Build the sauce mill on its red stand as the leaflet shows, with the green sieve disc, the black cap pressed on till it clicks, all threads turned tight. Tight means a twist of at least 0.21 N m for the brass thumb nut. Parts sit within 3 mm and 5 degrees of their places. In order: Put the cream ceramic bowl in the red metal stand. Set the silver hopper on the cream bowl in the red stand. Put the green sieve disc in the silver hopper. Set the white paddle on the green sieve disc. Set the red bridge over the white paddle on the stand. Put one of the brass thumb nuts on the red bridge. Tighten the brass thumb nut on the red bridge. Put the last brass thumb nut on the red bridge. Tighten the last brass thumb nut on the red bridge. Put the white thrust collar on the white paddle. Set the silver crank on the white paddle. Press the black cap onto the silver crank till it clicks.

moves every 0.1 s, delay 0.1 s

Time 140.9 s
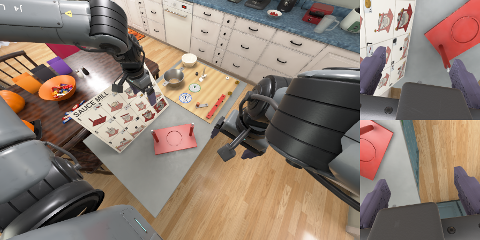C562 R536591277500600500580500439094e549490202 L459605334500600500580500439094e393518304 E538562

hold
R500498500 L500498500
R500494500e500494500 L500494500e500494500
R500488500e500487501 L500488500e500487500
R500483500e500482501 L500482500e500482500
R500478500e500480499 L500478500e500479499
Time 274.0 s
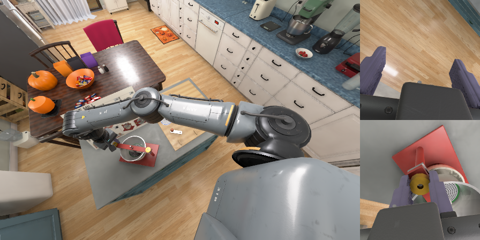C564 R404672296499600500557501582027e474581303 L407605176500600500545500589094e449518116 E437563

R500501501500535500500e498501498
R500501501500520500500
hold
hold
hold
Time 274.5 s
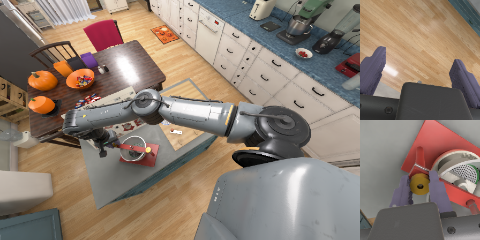C564 R405672296499600500586501551027e474582303 L407605176500600500545500589094e448518116 E437563

R500501501500499500511
hold
hold
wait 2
R499499499500500500500
R500499499500493500500
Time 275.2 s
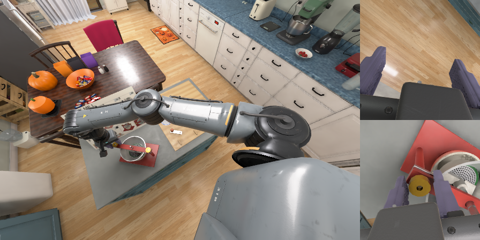C564 R405673296500600500586501551038e474583303 L407605176500600500545500589094e448518116 E437563

R500500499500479500500
R500500500500466500500
R499500500500457500500
R500500500500452500500e498487502
R500500500500450500500
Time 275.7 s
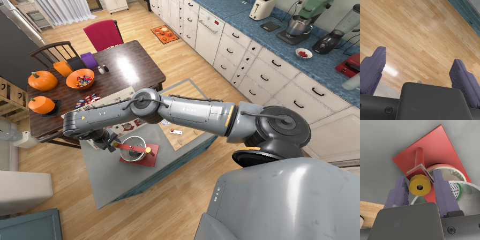C564 R404673296499600500545501589038e474581302 L407605176500600500545500589094e448518116 E437563

R501500501500451500500
R500500500500451500500
R500500500500451500500
R500500500500450500500
R500500500500450500500
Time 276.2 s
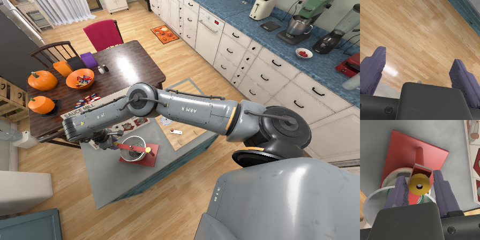C564 R404672296500600500453500588038e473575303 L407605176500600500545500589094e449518116 E437563

R500500500500451500500
R500500500500451500500e499493498
R500500500500450500500e500499499
R500500500500450500500e500501500
R500500500500451500500e500501500
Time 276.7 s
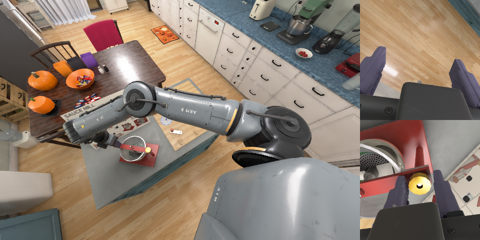C564 R404672296500600500401500512038e472571302 L407605176500600500545500589094e449518116 E437563

R500500500500451500500e500501500
R500500500500450500500e500500500
R500500500500450500500e500500500
R500499500500451500500e500500500
R500500500499451500500
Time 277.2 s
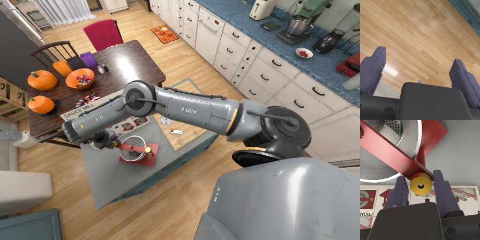C564 R404671296500600500433501426038e472571302 L407604176500600500545500589094e449518116 E437563

R500501500499450500500e502501501
R500500500500450500500
R500500501500450500500e500501500
R499499500500454500500
R500500500500462500500e501501501
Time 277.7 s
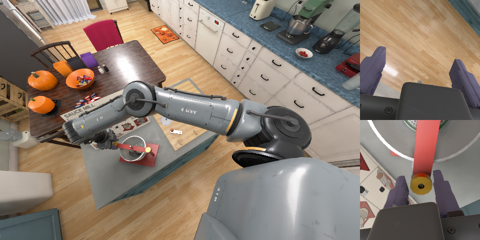C564 R404672296500600500521500402038e472571302 L407605176500600500545500589094e449518116 E437563

R500500500500474500500
R501500501500489500500
hold
hold
R500501499500500500462
hold
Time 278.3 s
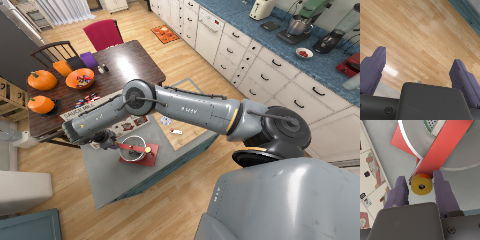C564 R405671296500600501551500414038e473570302 L407604176500600500545500589094e449517116 E437563

R500500500
hold
hold
hold
hold
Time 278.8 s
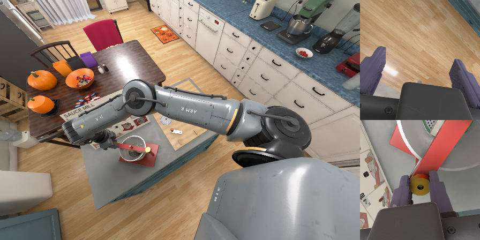C564 R405671296500600500551500414027e472570302 L407604176500600500545500589094e449517116 E437563

hold
R499500501500508500500
R499500501500521500500
R499500501500533500500
R499500501500543500500
R499500501500549501500
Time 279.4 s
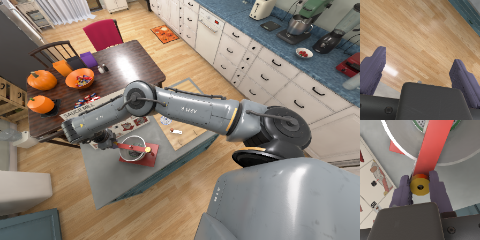C564 R405671296500600500524500403027e473572302 L407604176500600500545500589094e449517116 E437563

R499500501500551500500
R499500501500551500500
R499500501500550500500
R499500502501550500500e501505497
R499500502501550500500e501500498
